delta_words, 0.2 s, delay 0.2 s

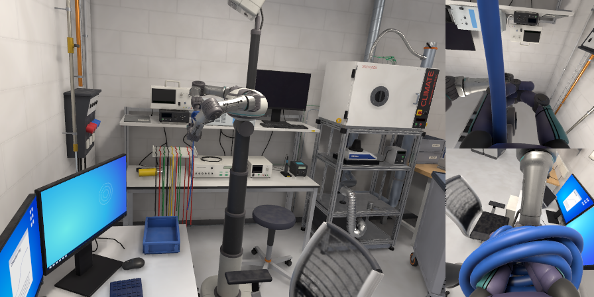R -105 289 1624, 17 49 -86, -88 -31 -35, 0, tips 0 25 78, 8 -25 81, -8 -25 82. L -161 339 1745, -19 -13 97, -98 -1 -20, 0, tips 0 -13 81, 8 10 83, -8 9 83. Camera 1756, 2 26 97, 100 -8 0

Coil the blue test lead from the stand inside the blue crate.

R left 1 tipaway 0t500499500i500500499m500499498 L down 1 away 1 tipaway 0t500502503i500500501m500500500
